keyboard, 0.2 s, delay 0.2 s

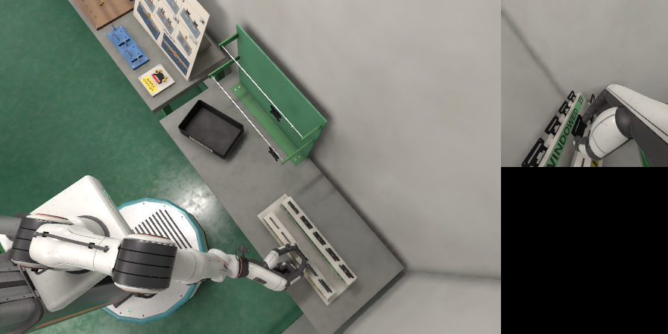R 170 1105 7, 73 44 52, 58 -2 -81, 18, tips 22 38 177, 22 93 178, 10 62 94, -14 59 84, -31 58 76. Base. Camera 1186, 0 96 28, 100 0 0

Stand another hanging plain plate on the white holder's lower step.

> w2 x15
